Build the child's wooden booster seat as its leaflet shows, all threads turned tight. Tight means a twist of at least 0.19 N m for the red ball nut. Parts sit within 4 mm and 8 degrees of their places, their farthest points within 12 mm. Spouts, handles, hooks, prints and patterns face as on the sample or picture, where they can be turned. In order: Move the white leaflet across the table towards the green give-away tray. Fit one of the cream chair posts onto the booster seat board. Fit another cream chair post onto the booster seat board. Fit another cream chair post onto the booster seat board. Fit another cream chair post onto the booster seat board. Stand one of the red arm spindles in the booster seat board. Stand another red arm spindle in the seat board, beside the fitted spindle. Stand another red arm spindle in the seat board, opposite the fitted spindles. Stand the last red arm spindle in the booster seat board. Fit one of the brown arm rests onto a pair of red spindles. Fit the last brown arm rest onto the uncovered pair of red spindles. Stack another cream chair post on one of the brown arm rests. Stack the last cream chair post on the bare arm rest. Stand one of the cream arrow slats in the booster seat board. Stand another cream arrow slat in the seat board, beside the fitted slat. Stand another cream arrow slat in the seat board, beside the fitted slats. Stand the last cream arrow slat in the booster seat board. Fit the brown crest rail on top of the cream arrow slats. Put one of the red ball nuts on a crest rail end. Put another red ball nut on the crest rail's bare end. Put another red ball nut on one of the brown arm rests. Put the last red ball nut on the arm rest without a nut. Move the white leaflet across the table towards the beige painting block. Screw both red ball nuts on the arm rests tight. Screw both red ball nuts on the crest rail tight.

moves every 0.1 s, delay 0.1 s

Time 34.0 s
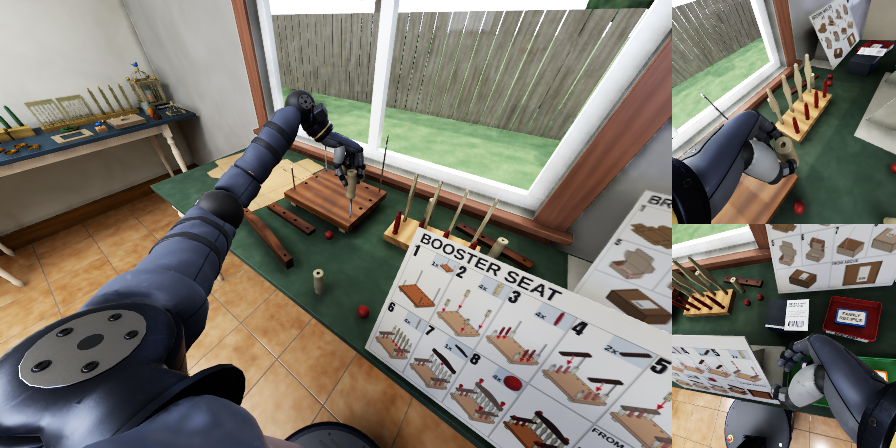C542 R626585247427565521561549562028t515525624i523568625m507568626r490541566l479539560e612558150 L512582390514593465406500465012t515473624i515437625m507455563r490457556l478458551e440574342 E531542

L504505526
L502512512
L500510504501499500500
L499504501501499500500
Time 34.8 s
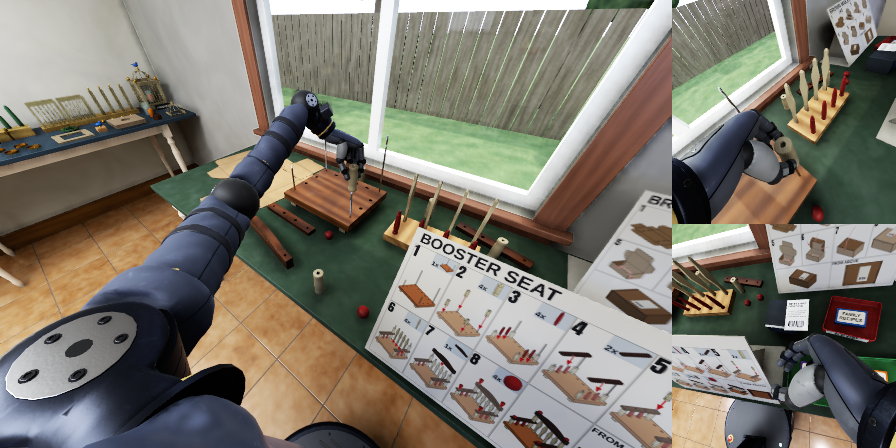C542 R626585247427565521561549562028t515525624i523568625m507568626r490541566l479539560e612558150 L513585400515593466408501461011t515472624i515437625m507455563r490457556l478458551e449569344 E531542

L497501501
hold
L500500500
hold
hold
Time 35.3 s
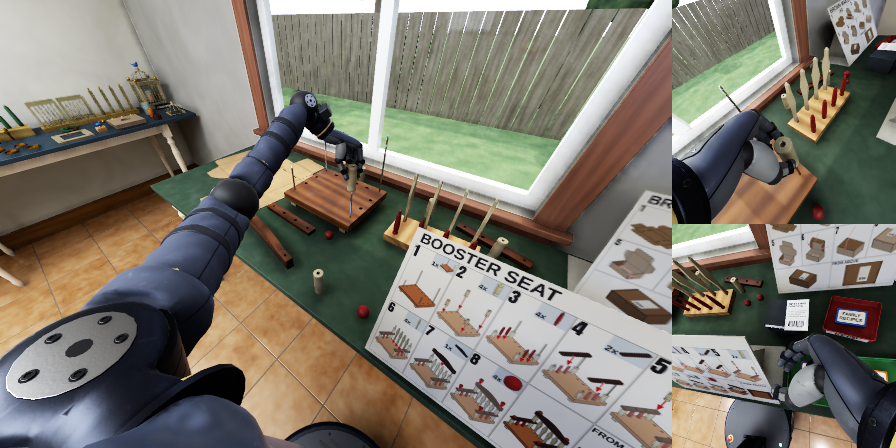C542 R626585247427565521561549562028t515525624i523568625m507568626r490541566l479539560e612558150 L513586400515593466408501461011t514472624i515437625m507455563r490457556l478458551e449569344 E531542

L500501499500500499500
L500502499
L499503499499500499500
L500505499
L500505500
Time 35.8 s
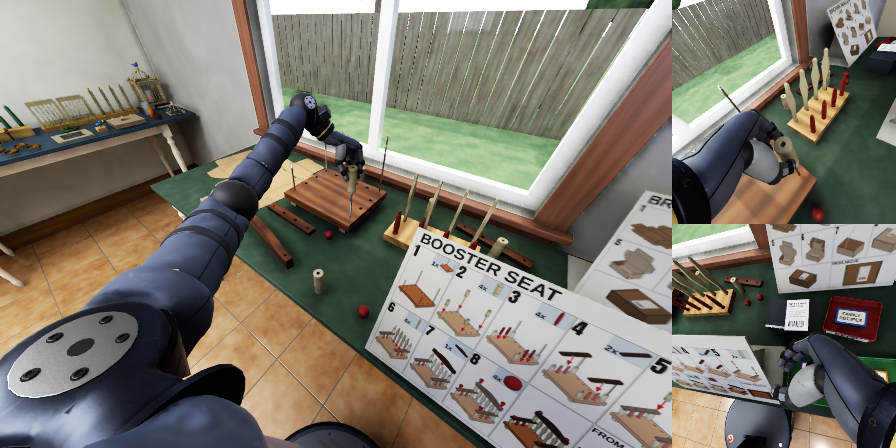C542 R626585247427565521561549562028t515525624i523568625m507568626r490541566l479539560e612558150 L513587400516593466408502461011t514472624i515437625m507455563r490457556l478458551e448571344 E531542

L500504500
hold
hold
hold
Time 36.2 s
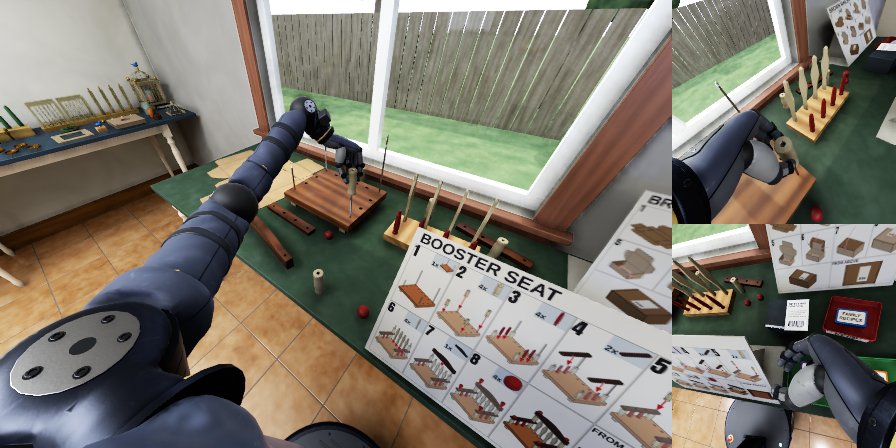C542 R626585247427565521561549562028t515525624i523568625m507568626r490541566l479539560e612558150 L513588400516592466408502461011t514472624i515437625m507455563r490457556l478458551e448571343 E531542

L500508500
L500517500
L500525501t503480494
L500529501
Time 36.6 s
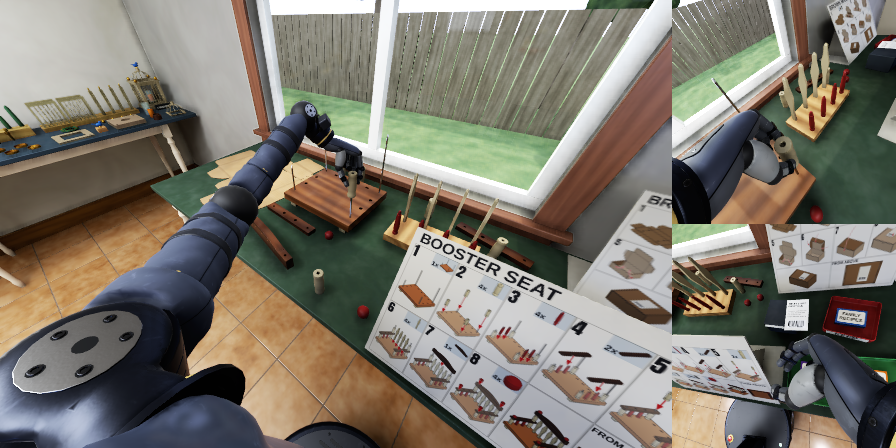C542 R626585247427565521561549562028t515525624i523568625m507568626r490541566l479539560e612558150 L513592400516593466408502461011t514472624i515437625m507455563r490457556l478458551e448573343 E531542

L500532500
L500532499e495513495
L500528500
L500522500
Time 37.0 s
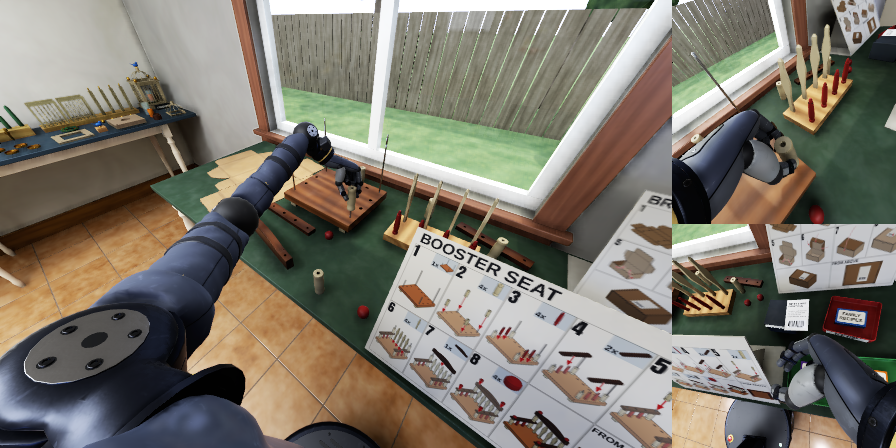C542 R626585247427565521561549562028t515525624i523568625m507568626r490541566l479539560e612558150 L513606400516592466408502461011t515472624i515437625m507455563r490457556l478458551e447579341 E531542

L500515499
L500509500t501484496i502514496
L500505500t501495499i501505499
Lt500501500i500499500
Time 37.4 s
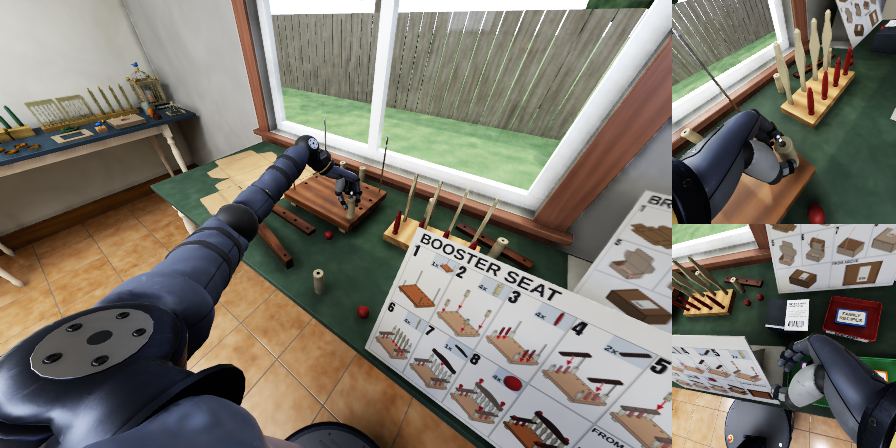C542 R626585247427565521561549562028t515525624i523568625m507568626r490541566l479539560e612558150 L513613400516592466408502461012t515472624i515437625m507455563r490457556l478458551e447582340 E531542

Lt500502500i500498500
Lt500503500i500497500
Lt500504500i500496500
Lt500508500i500491500m500501505r500502504l501502502
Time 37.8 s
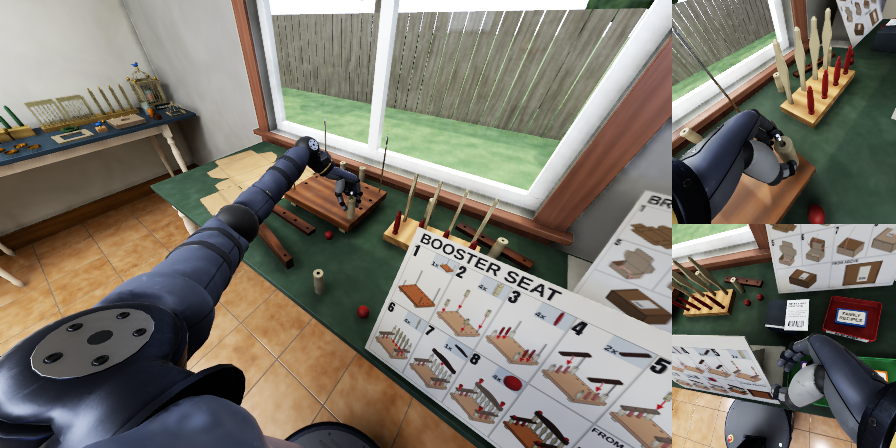C542 R626585247427565521561549562028t515525624i523568625m507568626r490541566l479539560e612558150 L513613400516592466408502461016t515475624i515433626m507455563r490457556l478458551e447582340 E531542

Lt500506500i500493500m500501506r500501503l500501503
Lt500503500m500500506r500502507l501502506
Lm499500506r500500504
Lm499500505r500500504l500500503
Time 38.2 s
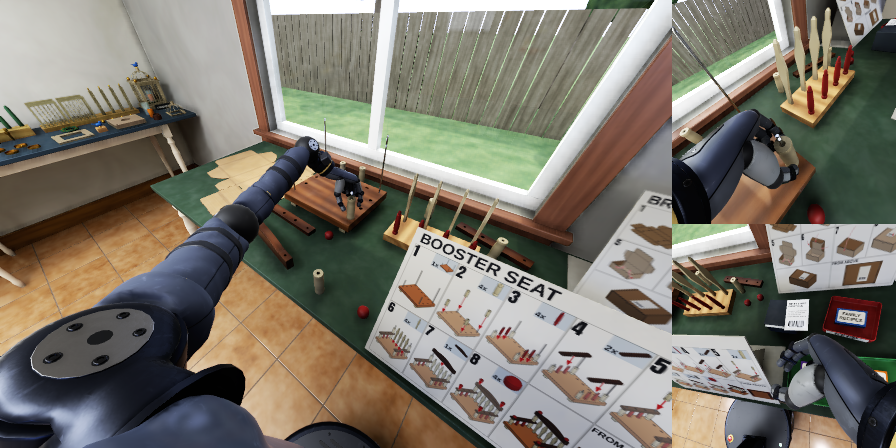C542 R626585247427565521561549562028t515525624i523568625m507568626r490541566l479539560e612558150 L513613400516592466408502461025t515481624i515426626m507456569r490459561l479460556e447582340 E531542

Lr500500502l500500502
Lm500500502r500500502l500500502
hold
Lr500501501
L500498500r500501501
L498490503
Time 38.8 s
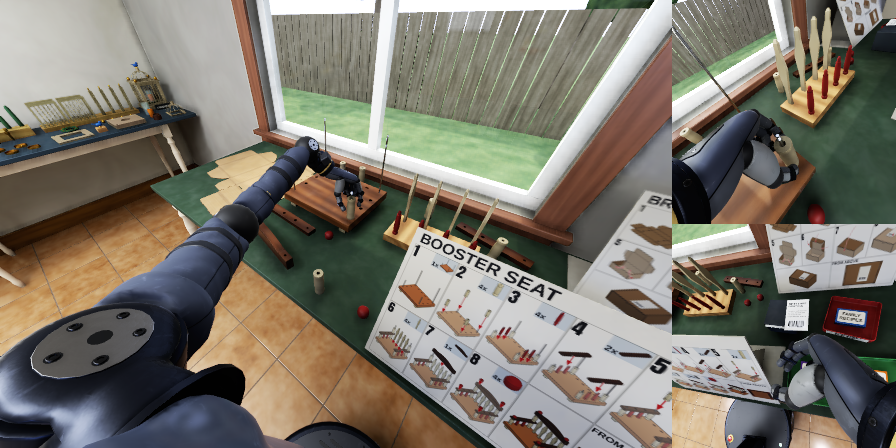C542 R626585247427565521561549562028t515525624i523568625m507568626r490541566l479539560e612558150 L513613400516593466408502461025t515481624i515425626m506456574r490459565l478461559e447582340 E531542

L496480507r500500501
L496467509500501500500
L497459505499503500500
L500463488498505500500
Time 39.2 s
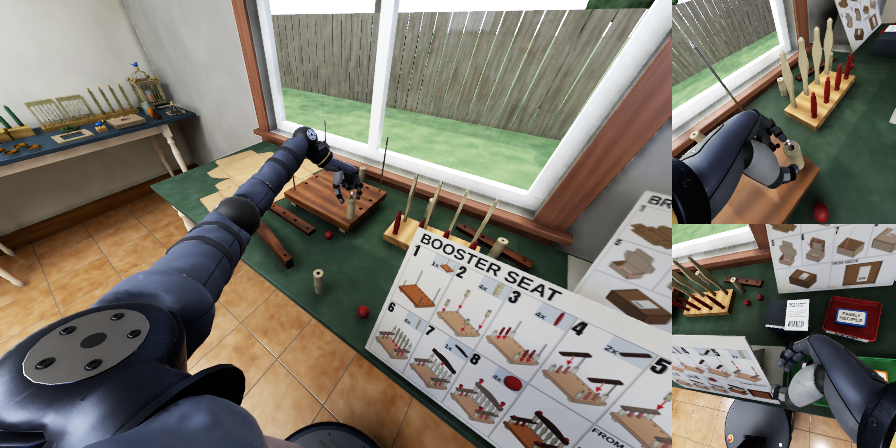C542 R626585247427565521561549562028t515525624i523568625m507568626r490541566l479539560e612558150 L512605402516592465408502462025t515481624i515425626m506456574r490460566l478461559e449577342 E531542

L504475469497506499500
L506488455496507499500
L505496448496507499500e474521491
L500500446496507499500
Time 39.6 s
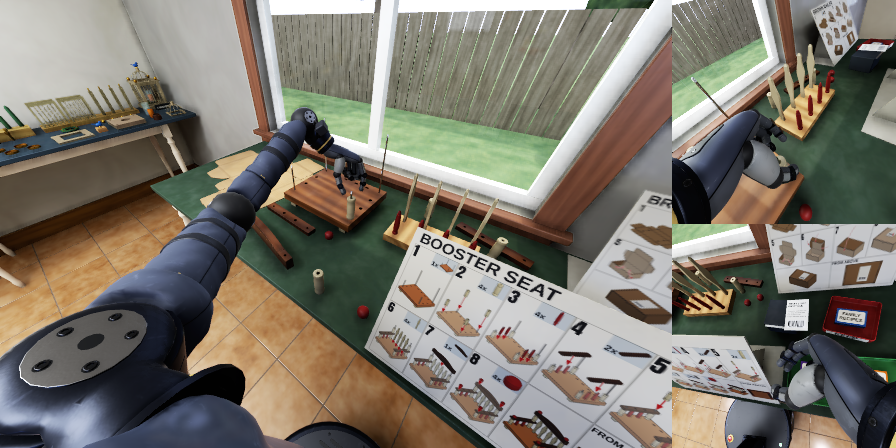C542 R626585247427565521561549562028t515525624i523568625m507568626r490541566l479539560e612558150 L513593391514591461405501470025t515481624i515425626m506456574r490459566l479461559e445577342 E531542

L492501447495507499500
L480501451495507499500
L470501456495507499500
L462501461495507499500
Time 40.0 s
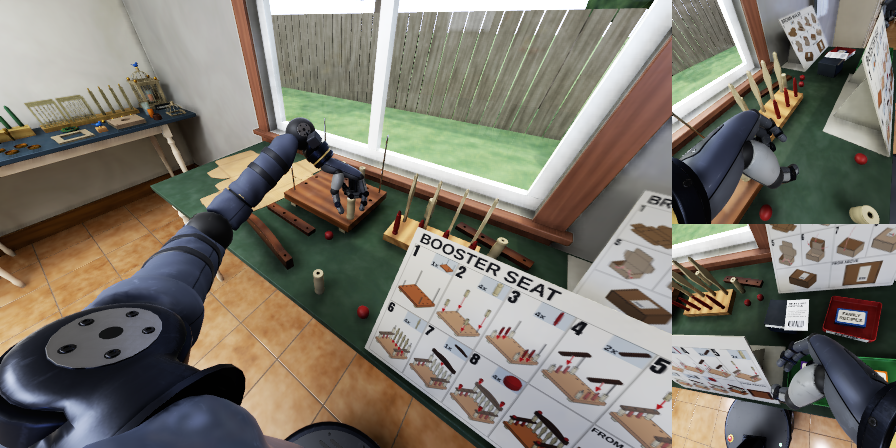C542 R626585247427565521561549562028t515525624i523568625m507568626r490541566l479539560e612558150 L509593368510589455402501480025t515481624i515425626m506456574r490459566l479461559e430585336 E531542

L459504466496508499500
L464517473496508499500
L473532480495508499500
L485542488495507499500e487510486
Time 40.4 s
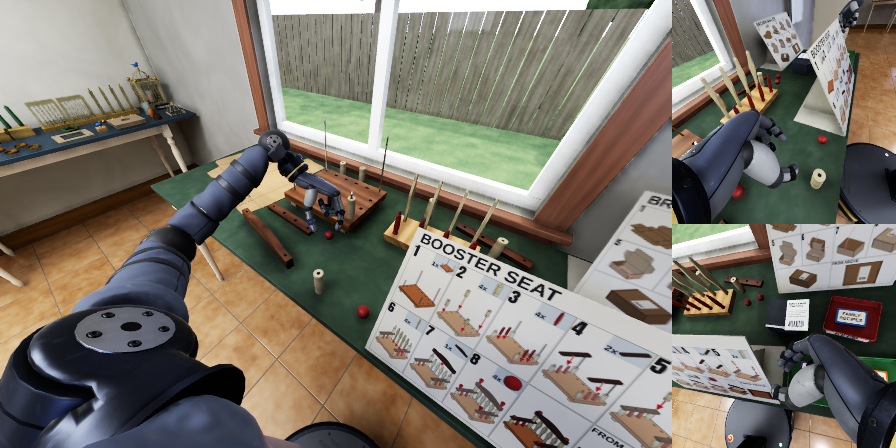C542 R627585247427565521561549562028t515525624i523568625m507568626r490541566l479539560e612558150 L493596353506586449400501491025t515481624i515425626m506456574r490459566l479461559e414588327 E531542

L495545494496506499500e497512491
L500535494
L501522493
L500510495
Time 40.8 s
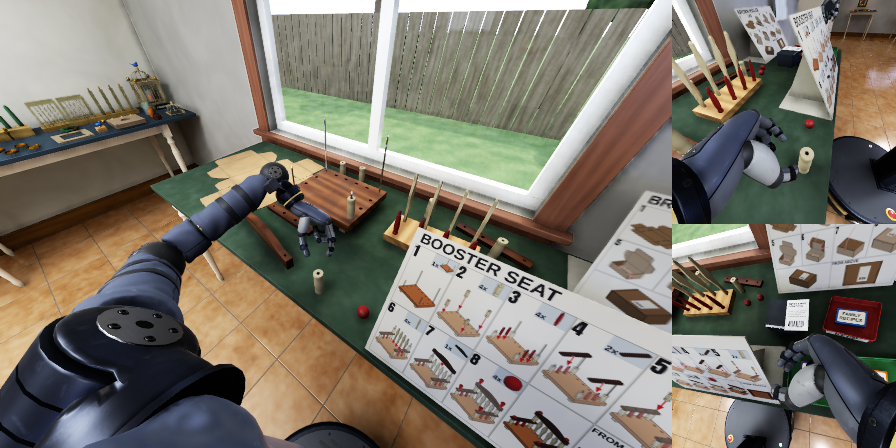C542 R626585247427565521561549562028t515525624i523568625m507568626r490541566l479539560e612558150 L489615348502583444400502499025t515481624i515425626m506456574r490459566l479461559e410593321 E531542

L500503498
hold
hold
L500507495
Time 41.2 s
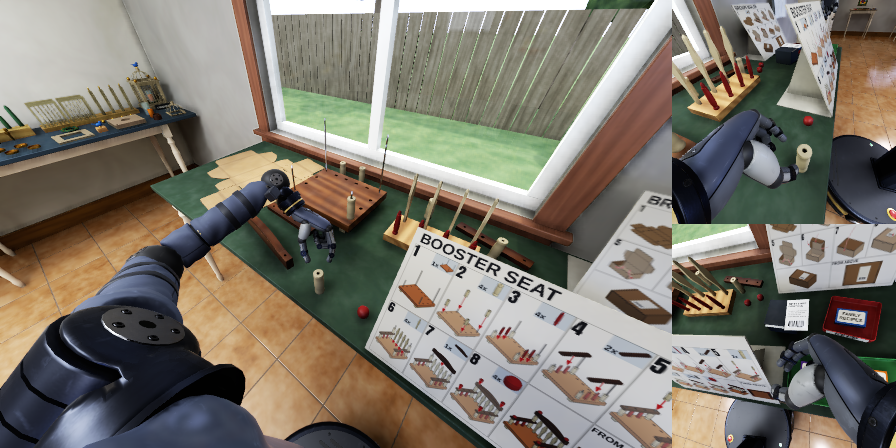C542 R626585247427565521561549562028t515525624i523568625m507568626r490541566l479539560e612558150 L489616347502583444400502499025t515481624i515425626m506456574r490459566l479461559e410593321 E531542

L500514490500501501500
L500519486
L500521486
L500519487
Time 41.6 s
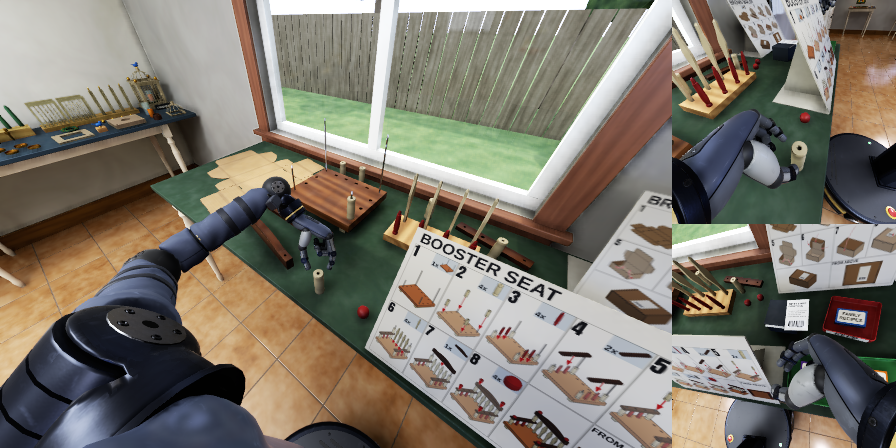C542 R626585247427565521561549562028t515525624i523568625m507568626r490541566l479539560e612558150 L489623343501583444400501500025t515481624i515425626m506456574r490459566l479461559e407595318 E531542

L500514490
L500508495
hold
L500500500
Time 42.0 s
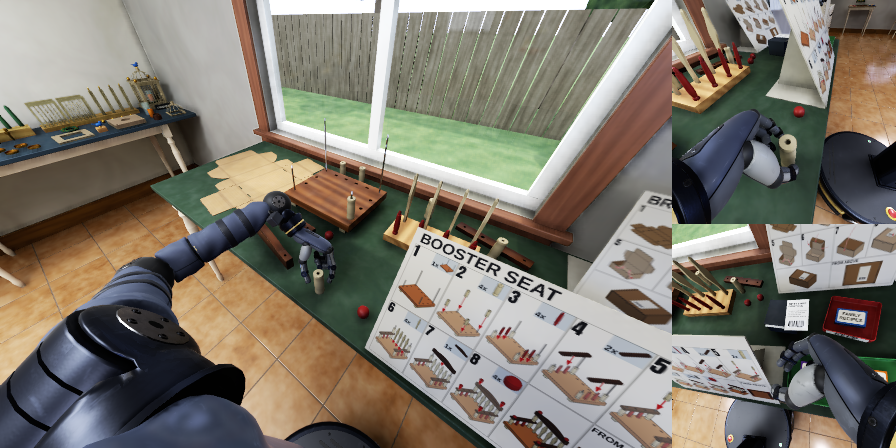C542 R626585247427565521561549562028t515525624i523568625m507568626r490541566l479539560e612558150 L489628339501583444400501500025t515481624i515425626m506456574r490459566l479461559e406597316 E531542

Lt500496500i500505500
Lt500495500i500506500
Li500506500
Lt500496500i500506500
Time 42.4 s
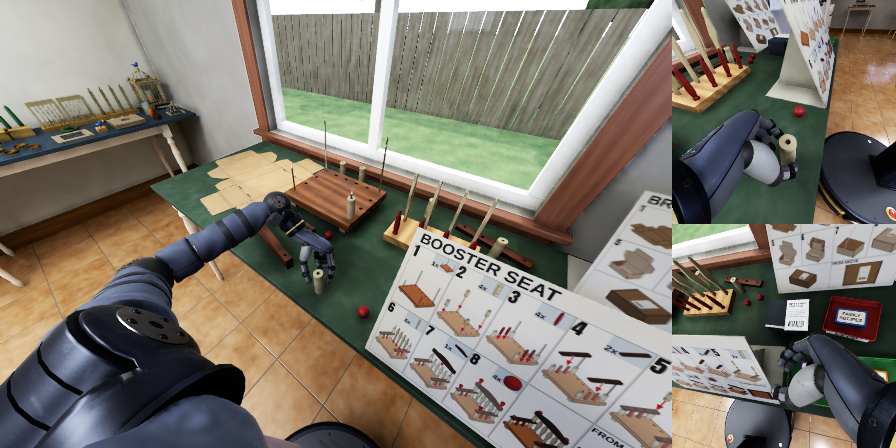C542 R626585247427565521561549562028t515525624i523568625m507568626r490541566l479539560e612558150 L489628339501583444400501500019t515477624i515430626m506456574r490459566l479461559e406597316 E531542

Lt500496500i500506500
Lt500496500i500506500
Lt500496500i500506500
Lt500496499i500506498
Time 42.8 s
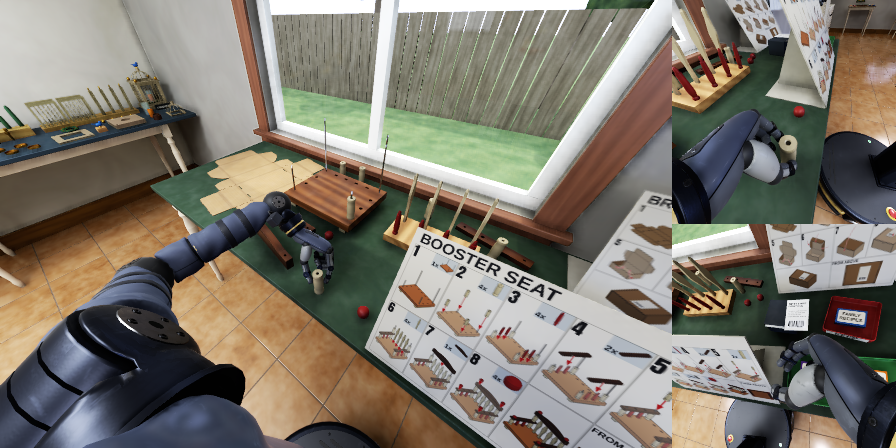C542 R626585247427565521561549562028t515525624i523568625m507568626r490541566l479539560e612558150 L489628339501583444400501500013t515474625i515435626m506456574r490459566l479461559e406597316 E531542

Lt501489497i502512496m500500498r500500498l500500498
Lt502481494i503518493m500500497r500500497
Lt502479493i503518493l501500497
Li503519493m500500497r500500497
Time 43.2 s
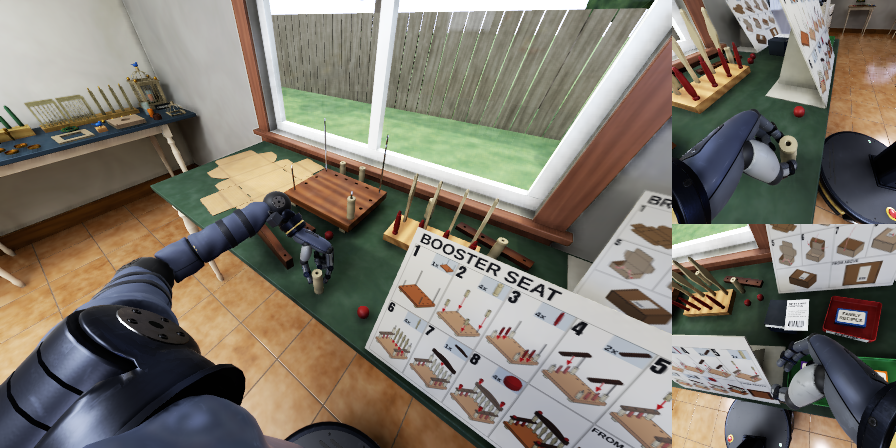C542 R626585247427565521561549562028t515525624i523568625m507568626r490541566l479539560e612558150 L489628339501583444400501500012t515473624i516437625m506456572r490460564l478460558e406596316 E531542

Lt501480494m500500497r500500497l501499498
Lm500500497l501499498
Lm500500497r500500497l500500498
L500498500m500500497l500500498
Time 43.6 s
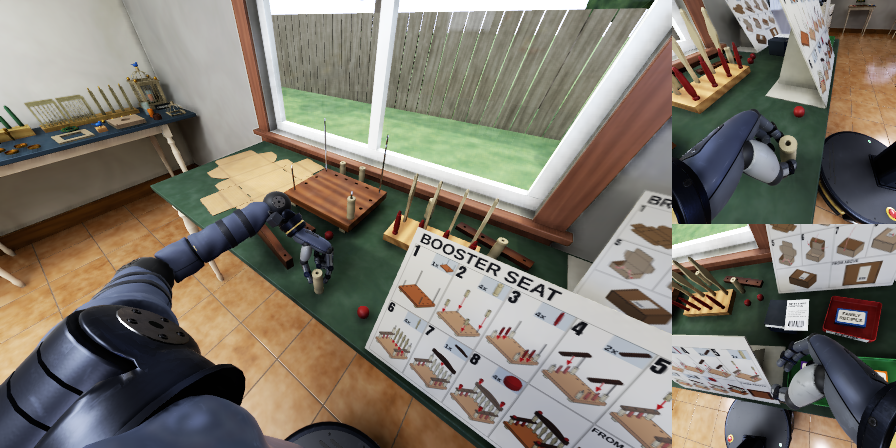C542 R626585247427565521561549562028t515525624i523568625m507568626r490541566l479539560e612558150 L489628339501583444400501500011t515473624i516437625m506456568r490460561l479460555e406597316 E531542

L500492499
L500483500t502480494m500500497r500499497l500499498
L500475500
L500470500
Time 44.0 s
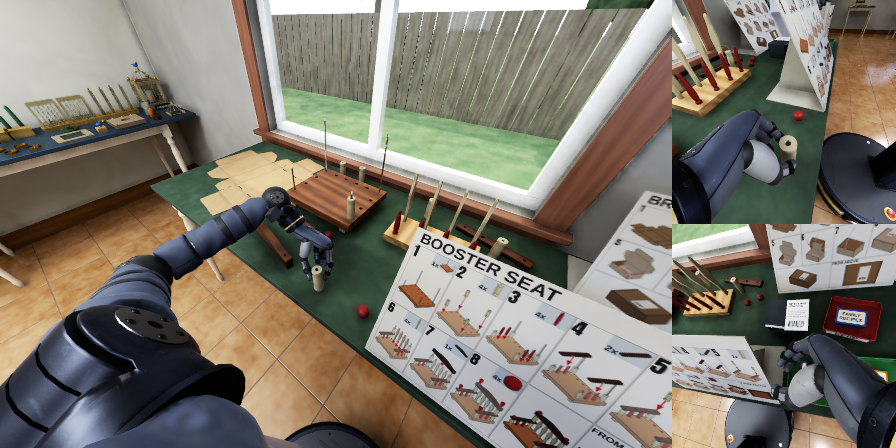C542 R626585247427565521561549562028t515525624i523568625m507568626r490541566l479539560e612558150 L489621339501583444400501500011t515473624i516437625m506456565r490459557l479459552e405594317 E531542

L500474500m500499498r499499499l500499499
L500482500
L500491500
Lr500498499
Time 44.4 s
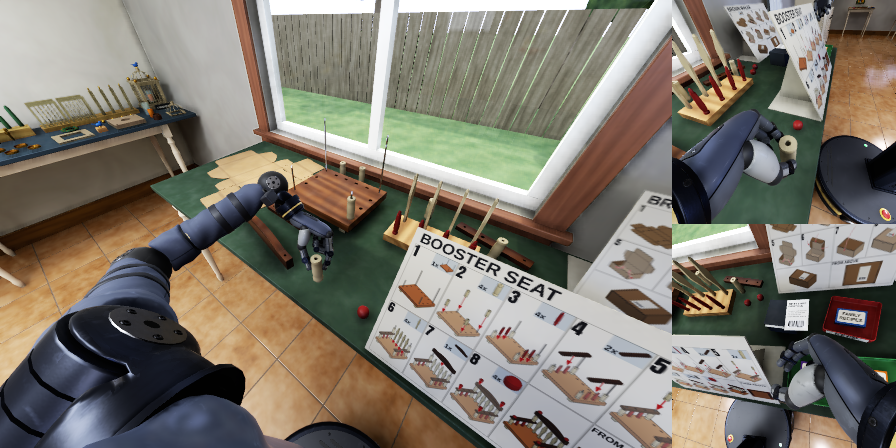C542 R626585247427565521561549562028t515525624i523568625m507568626r490541566l479539560e612558150 L489613339501583444400501500012t515473624i516437625m506455563r490458556l478458551e405592319 E531542

hold
hold
R500498500 L500499500
R500493500e500496501 L500494500e499492500
R500486500e500488501 L500486500e499484500
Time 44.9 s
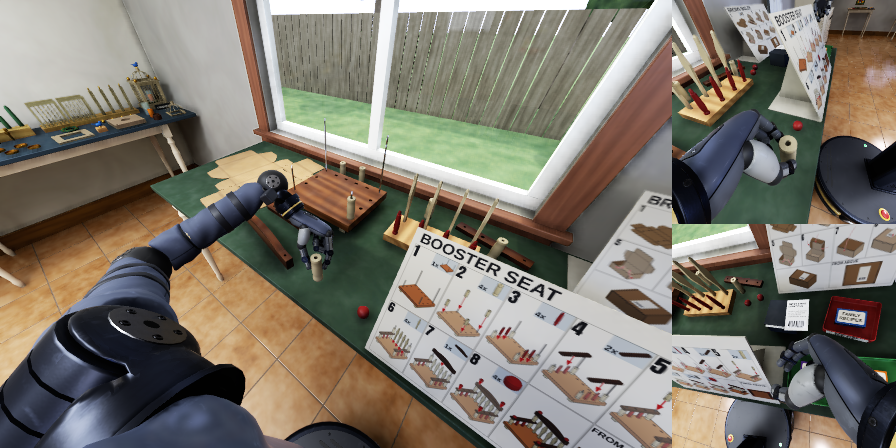C542 R626585247427565521561549562028t515525624i523568625m507568626r490541566l479539560e612558150 L489613339501583444400501500012t515473624i516437625m506455563r490457556l478458551e405592319 E531542

R500480500e500481500 L499479500e500480500
R500475499e501479501 L499475500e500478501
R500475500e501480501 L500476500e500478501
R500479500e500480500 L500479500e500480500
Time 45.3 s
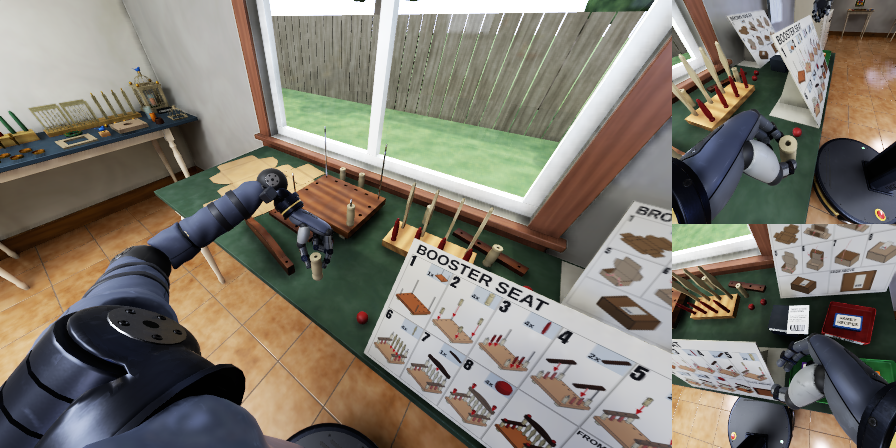C542 R627583247427565521561549562028t515525624i523568625m507568626r490541566l479539560e613560151 L489612339501583444400501500012t515473624i516437625m506455563r490457556l478458551e405592319 E531542

R500481500e500480500 L500480500e500481500
R500481500e500481500 L500481500e500481500
R500481500e500481500 L500481500e500480500
R500481500e500480500 L500480500e500480500
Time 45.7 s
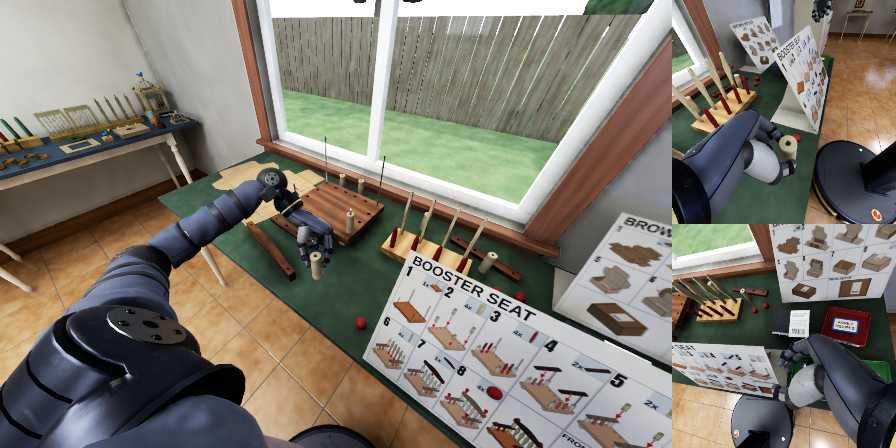C542 R627583247427565521561549562028t515525624i523568625m507568626r490541566l479539560e613560151 L489611339501583444400501500012t515473624i516437625m506455563r490457556l478458551e405592319 E531542

R500481500e500480500 L500481500e500480500
R499480500e500480500 L500480500e500480500
R499481500e500480500 L500481500e500480500
R500485499e499480499 L500485500e500482499
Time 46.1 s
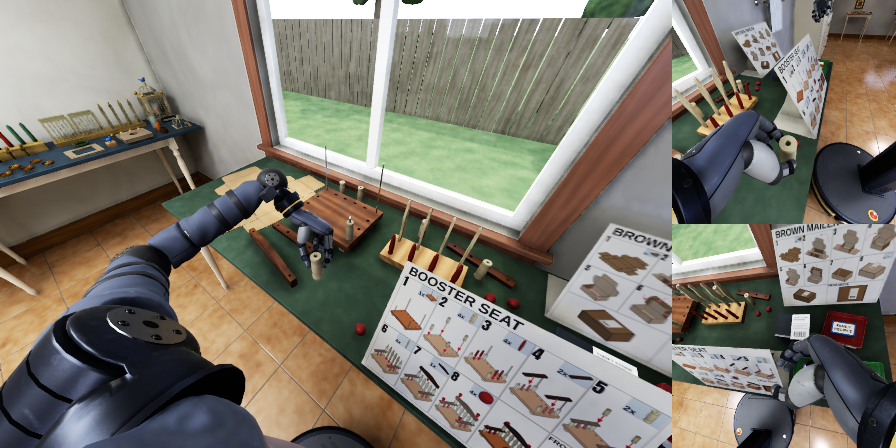C542 R626583247427565521561549562028t515525624i523568625m507568626r490541566l479539560e613560151 L489612339501583444400501500012t515473624i516437625m506455563r490457556l478458551e405592319 E531542

R500492499e499486499 L500492500e500488499
R500498500
hold
L500500500
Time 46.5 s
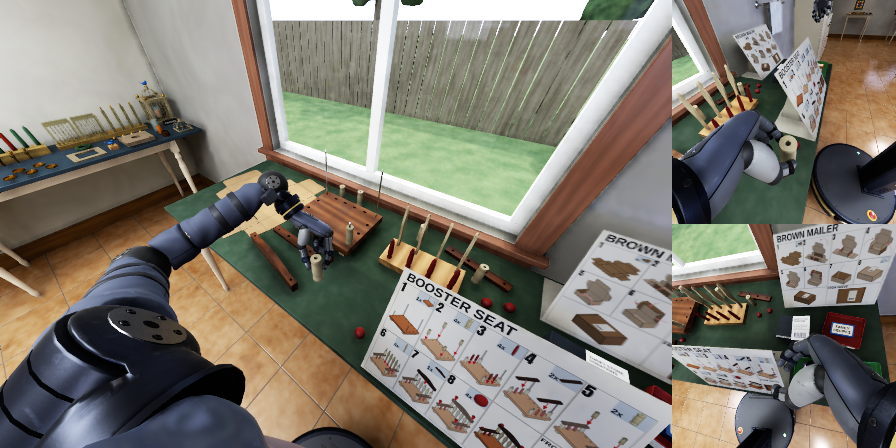C542 R626585247427565521561549562028t515525624i523568625m507568626r490541566l479539560e612559150 L489613339501583444400501500012t515473624i516437625m506455563r490457556l478458551e405591319 E531542

hold
hold
B503500505
B511500518
L500500501t503480494 B521501536
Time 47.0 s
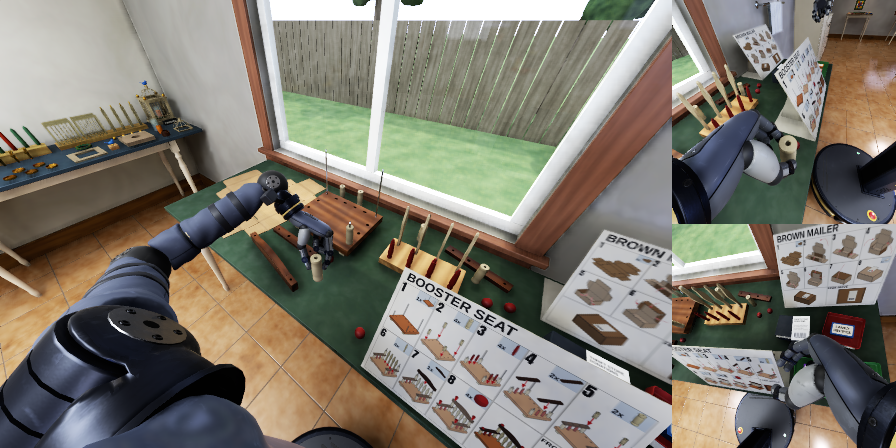C542 R627585248427565521561548562028t515525624i523568625m507568626r490541566l479539560e614559153 L489613340501583444400501500012t515473624i516437625m506455563r490457556l478458551e405591320 E531542

R501501505 L500501503 B530501551
B536502560
R500500504 L499501503 B538502564
B536502562
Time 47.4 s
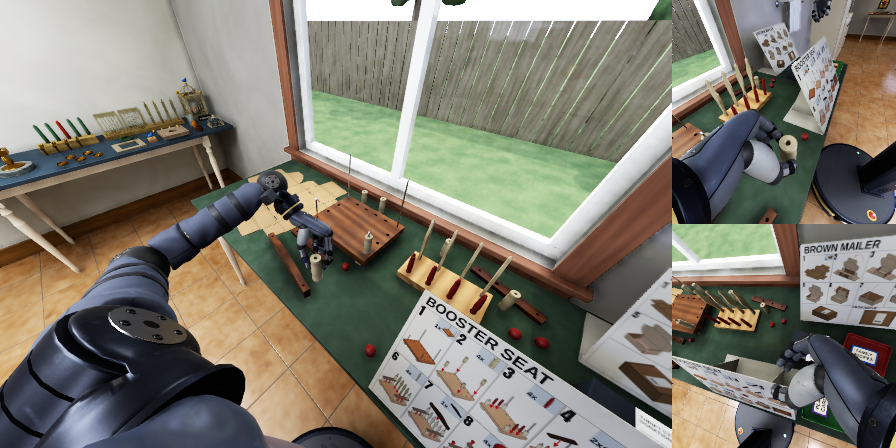C542 R626585248427565521561549562028t515525624i523568625m507568626r490541566l479539560e612559150 L488613339501583444400501500012t516473624i516437625m506455563r490457556l478458551e405591319 E531542

B532502553
L499499498 B525501541
B515501525
R500499496 B506500507
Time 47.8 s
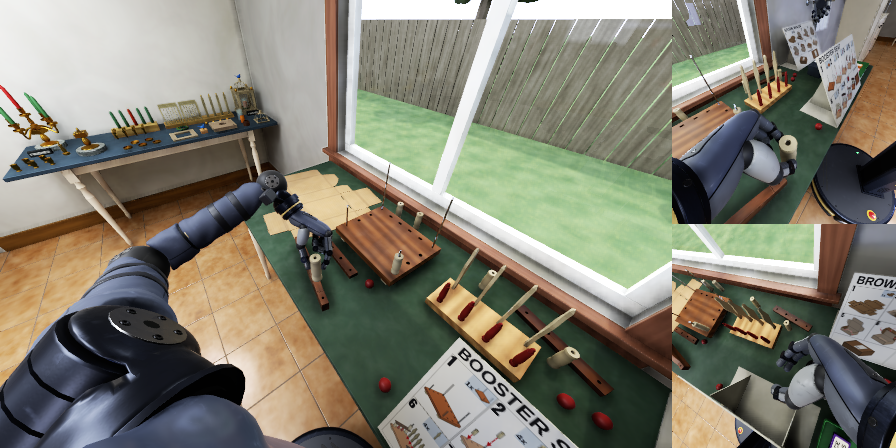C542 R626585248427565521561549562028t515525624i523568625m507568626r490541566l479539560e613558151 L488613339501583444400501500012t516473624i516437625m506455563r490457556l478458551e404591318 E531542

L501498496 B504500491
B508500475
R501500499 B513500462
B518499449
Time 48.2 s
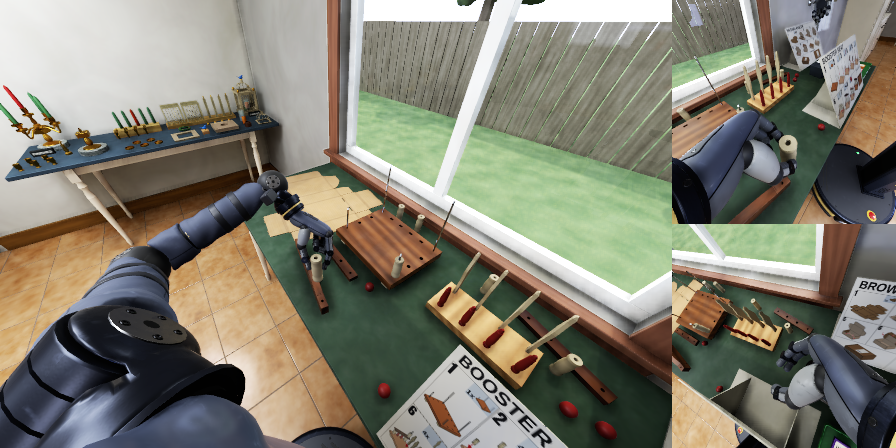C542 R627585248427565521561548562028t515525624i523568625m507568626r490541566l479539560e612559150 L489613339501583444400501500012t516473624i516437625m506455563r490457556l478458551e408592322 E531542

R502501501 L502501503 B522499440
B525499433
L501499499 B526499429
L501499499500501500500 B526498427
